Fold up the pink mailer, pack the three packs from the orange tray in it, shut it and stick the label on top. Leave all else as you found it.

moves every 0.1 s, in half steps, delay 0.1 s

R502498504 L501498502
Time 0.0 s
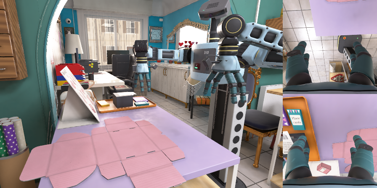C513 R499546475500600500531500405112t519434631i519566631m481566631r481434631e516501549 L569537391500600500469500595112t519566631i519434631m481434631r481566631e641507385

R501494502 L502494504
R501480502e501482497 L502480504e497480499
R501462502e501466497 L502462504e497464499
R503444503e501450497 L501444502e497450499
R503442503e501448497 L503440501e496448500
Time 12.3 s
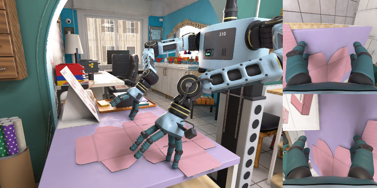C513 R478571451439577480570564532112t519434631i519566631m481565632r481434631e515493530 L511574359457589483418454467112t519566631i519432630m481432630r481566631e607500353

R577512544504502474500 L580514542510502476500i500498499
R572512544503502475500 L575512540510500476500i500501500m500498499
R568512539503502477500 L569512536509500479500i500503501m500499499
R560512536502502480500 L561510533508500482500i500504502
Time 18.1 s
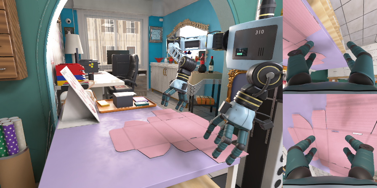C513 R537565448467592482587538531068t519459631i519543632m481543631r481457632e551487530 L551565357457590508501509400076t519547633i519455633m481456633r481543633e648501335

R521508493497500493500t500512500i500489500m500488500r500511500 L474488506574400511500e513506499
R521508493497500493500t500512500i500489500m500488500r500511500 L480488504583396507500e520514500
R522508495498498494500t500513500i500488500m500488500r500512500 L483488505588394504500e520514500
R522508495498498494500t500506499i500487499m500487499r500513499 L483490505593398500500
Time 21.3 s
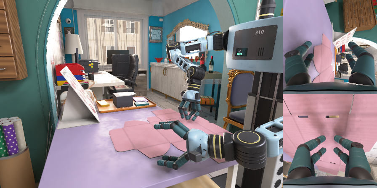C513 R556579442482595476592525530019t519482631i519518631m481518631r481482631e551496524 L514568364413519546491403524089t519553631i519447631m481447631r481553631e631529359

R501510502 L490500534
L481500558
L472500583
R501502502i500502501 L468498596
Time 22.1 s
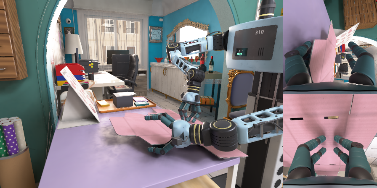C513 R556580442482595476592525530019t519482631i519518631m481518631r481482631e551497524 L507567383413520546491403524089t519553631i519447631m481447631r481553631e628532364

R471466493488502503500 L502468504
R441470483476504506500i500500499
R415480477469504509500
R410490477467506509500
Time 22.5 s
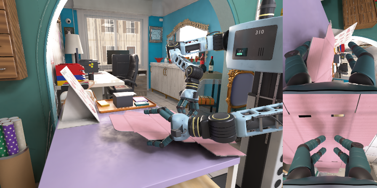C513 R548575440479592466592530525020t519482631i519519631m481518631r481482631e552495529 L507562383413520546491403524089t519553631i519447631m481447631r481553631e628531362

R435508484477504507500
R468522492
R492528497
R500524500i500500501
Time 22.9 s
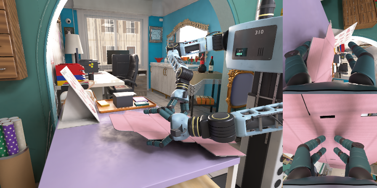C513 R540577437476588458591535521020t519482631i519518630m481518631r481482631e553497530 L507563383413519546491403524089t519553631i519447631m481447631r481553631e628531362

R500518500498500501500
R498514501
Ri500504503
Ri500505503 Lm500502501
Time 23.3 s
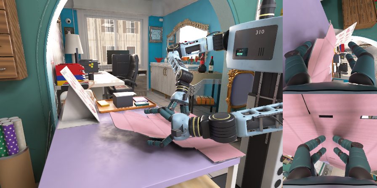C513 R540578437476587457591535521016t519482631i519514629m481518631r481482631e553498530 L507563383413519546492403524089t519553631i519447631m481446631r481553631e628531362

Ri500507504
Ri500508504
Ri500509504 L511488506487508505500t500489500i500511500m500501500r500488500
Ri500510504 L529468518462522518500
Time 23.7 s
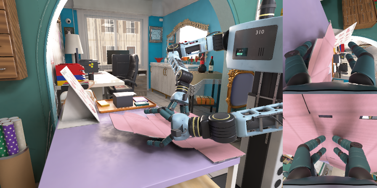C513 R540578437476587457591535521016t519482631i519514630m481518631r481482631e553498530 L507562384414519547493404526086t519551631i519449631m481446631r481552631e628531362

Ri500510504 L553448528440536533500t500489500i500511500m500501500r500488500e536478450
Ri500511504 L573432535428550545500t500490500i500511500m500501500r500490500
Ri500511504 L593428537425560553500t500497500i500507500m500511502
Ri500512504 L610428536424570557500t500490499i500520498m500525501r500482498
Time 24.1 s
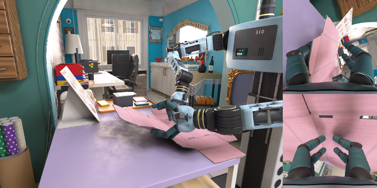C513 R540578437476587457591535521016t519482631i519514630m481518631r481482631e553498530 L518552389422521559523422558064t519538631i519458631m481447631r481538631e636527353

Ri500513504 L622438534428576562500t500483497i500533494m500538498r500470494
Ri500514504 L627454529435578564500t500481496i500534492m500536495r500470492
Ri500515504 L620470524448576563500t500504500i500494500m500502498r500509501
L605486517461568557500t500512502i500482503m500490499
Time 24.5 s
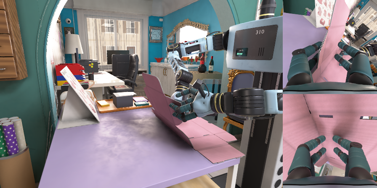C513 R540578437476587457591535521016t519482631i519515630m481518631r481482631e553498530 L536544394440525576565460564020t519522628i519486627m481477631r481512626e646524347

Ri500516503 L580496510473556546500m500484500e515496494
L554502506483540533500t500505501m500490500
Ri500516503 L532500504491524519500
Ri500516504 L516500502
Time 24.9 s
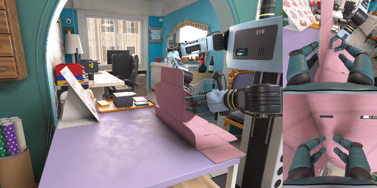C513 R539578437476587457591535521018t519482631i519516630m481518631r481482631e553498530 L550544396459526588589490544056t519535631i519463631m481460631r481534631e649523346

Ri500517504 L507498501499506503500i500501500m500501500
Li500502500m500504500
Lm500505500
Ri500518504 L501500502i500503500m500506500
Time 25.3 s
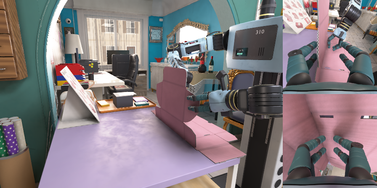C513 R539578437476587457591535521018t519482631i519516630m481518631r481482631e553498530 L551543396461526589590492542057t519535631i519463631m481460631r481535631e649523346

L499504503498502505500m500506500
Ri500519504 L487524510488510529500m500506500
L475550517477518555500i500501500
L473572524476520558500m500504500
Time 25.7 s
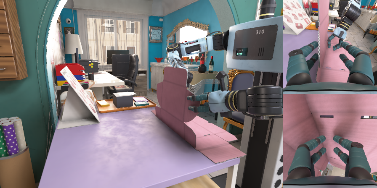C513 R539578437476587457591535521018t519482631i519516630m481518631r481482631e553498530 L549547397462525589592507538055t519535631i519464631m481465631r481535631e646526348

Ri500520504 L478582524481516543500m500501500
L488588522490508522500m500499500
Ri500520504 L495588519m500498500
Ri500521504 L498588516497500503500
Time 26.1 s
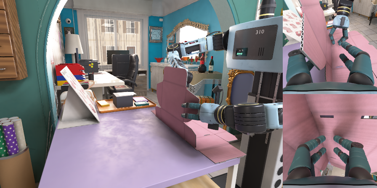C513 R539578437476587457591535521018t519482631i519517630m481518631r481482631e553498530 L546559400463525590592527530057t519535631i519463631m481466631r481535631e641532355

L499584513
L500572511i500504499
L500556506i500505499
Ri500522504 L502538504i500506499e487502510
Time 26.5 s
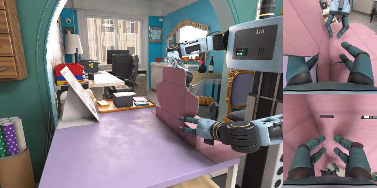C513 R539578437476587457591535521018t519482631i519517630m481518631r481482631e553498530 L545572402463525589591528530058t519535631i519461631m481465631r481535631e638535361

L503524501i500507499
L503512501
Li500507500
Ri500522504 Li500508500r500501500
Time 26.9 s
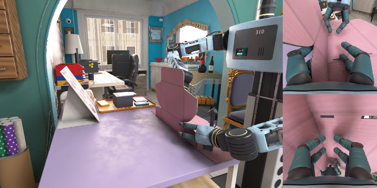C513 R539578437476587457591536521019t519482631i519517631m481518631r481482631e553498530 L545576402463525589591528530058t519535631i519462631m481465631r481534631e637535361

Ri500523504 L503506501
Li500509500r500502501
hold
R508498503 Li500509500
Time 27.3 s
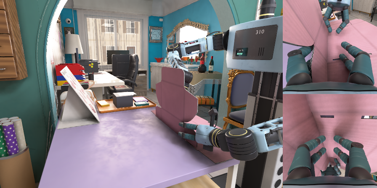C513 R539578437476587457591536521019t519482631i519517631m481518631r481482631e553498530 L545576402463525589591527530057t519535631i519463631m481465631r481534631e637535361

R516476506 Lr500503500
R525450498497504499500i500523504e498474510 Lr500503500
R532428482495510498500i500516502e494472502 Li500508499
R540410444487522495500i500493499e488482472 Li500508499
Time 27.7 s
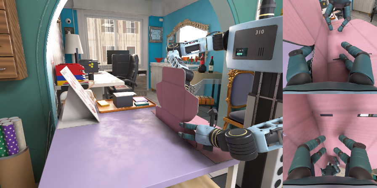C513 R542571436475587457592535518040t519482631i519538635m481518631r481482631e553495531 L545576402463525589591527530055t519535631i519464631m481465631r481535631e637535361

R551400399479536491500i500482497e482500432 Lr500503500
R563396359469548489500i500481496e480510385
R572396334464558487500i500487497
R570406339464556487500 Lr500504501
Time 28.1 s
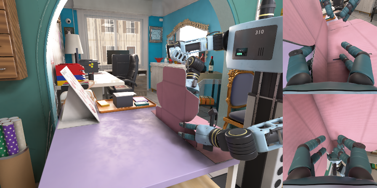C513 R550556420470583452595531495024t519482631i519522632m481518631r481482631e550495515 L545576402463526589591527530054t519535631i519465631m481465631r481535631e637535361

R559420365469548489500 Li500507499
R528446400478532494500
R483470429486518497500
R449490450
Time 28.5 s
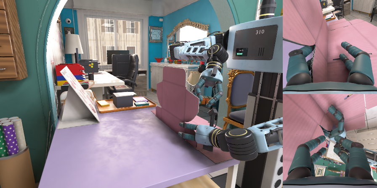C513 R558544397462577449591522466020t519482631i519519631m481518631r481482631e552497496 L545576402463525589591527530054t519535631i519465631m481465631r481535631e637535361

R427500461 Li500506499
R422508469 Lr500505500
R422514474
R424522478
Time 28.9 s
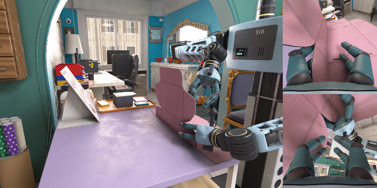C513 R547544390461576448591521464020t519482631i519519631m481518631r481482631e553497493 L545576402463526589591527530056t519535631i519463631m481465631r481535631e637535361

R423532482
R442530490 Li500509499
R477516501r500498501 Li500511499
R520494511 Li500512499
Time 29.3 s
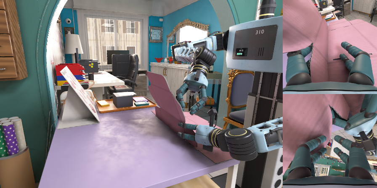C513 R536548386462576448591521464017t518485630i519518631m481518631r481483631e554499491 L545576402463525589592525531059t519535631i519461631m481465631r481535631e637535361

R559476521t500496502e494488511 Li500513499
R568470522t500496501 Li500514499
R553476517t500499500
R530488509 Li500512499
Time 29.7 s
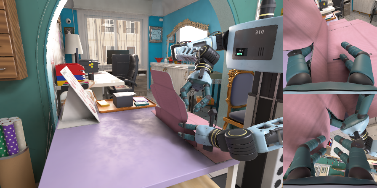C513 R544544388461576448591521464021t518481631i519518631m481518631r481483631e553497493 L545576402463525589592526530056t519535631i519464631m481465631r481535631e637535361

Rt500501500 Li500511499r500505500
hold
hold
Li500509499
Li500508499
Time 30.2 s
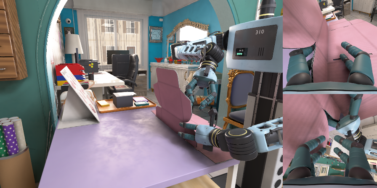C513 R547543389461576448591521464020t518482631i519518631m481518631r481482631e553497493 L545576402463525589591527530053t519535631i519466631m481465631r481536631e637535361

R506500508t500495500i500505500m500506500r500494500
R522500538t500485500i500515500m500515500r500482499
R543500573r500484500 Li500507499
R559502601503500501500r500489500
R569510614507494501500 Lr500504501
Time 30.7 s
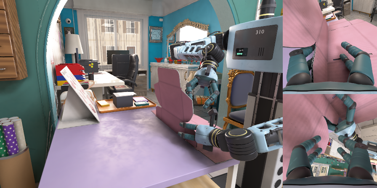C513 R552543399461576448591522464047t518468631i519531632m481531631r481468631e551497500 L545576402463525589591527530053t519535631i519466631m481465631r481536631e637535361

R574544621523478503500r500499500 Li500506499
R575584623542458508500
R578624619564440514500 Li500505499
R581646611577432518500e501504482
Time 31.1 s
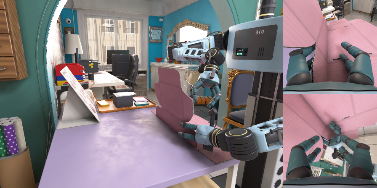C513 R564555419466583456594532487050t518467631i519533631m481533631r481467631e550498511 L545576402463526589591527530053t519535631i519466631m481465631r481535631e637535361

R585636595573442524500e504514446 Li500505499r500505500
R586610577557460528500e512528424
R584574556530480535500 Li500504499
R580550541505494539500
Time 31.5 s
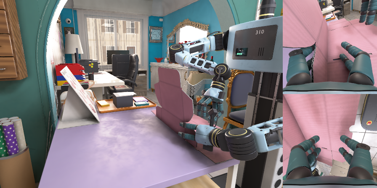C513 R578575434461589476586545525050t518467631i519533631m481533631r481467631e552502501 L545576402463525589591527530054t519535631i519466631m481465631r481535631e637535361

R558542524491500541500
R536544513486502538500
R518536506488502529500 Li500504500
R510524502492502518500 Lr500506501
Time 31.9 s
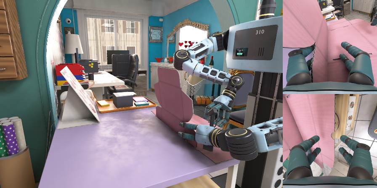C513 R585582437442576471574564522050t518467631i519533631m481533631r481467631e558512491 L545576402463525589591527530054t519535631i519465631m481465631r481535631e637535361

Lr500506500
hold
hold
hold
Li500504500
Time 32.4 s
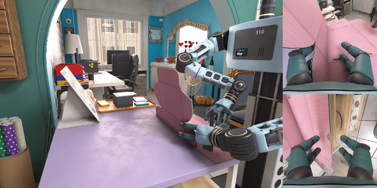C513 R586584437439574471572567520050t518467631i519533631m481533631r481467631e559513490 L545576402463525589591527530055t519535631i519465631m481465631r481535631e637535361

hold
R499502503 Lr500506501
hold
hold
R500500500
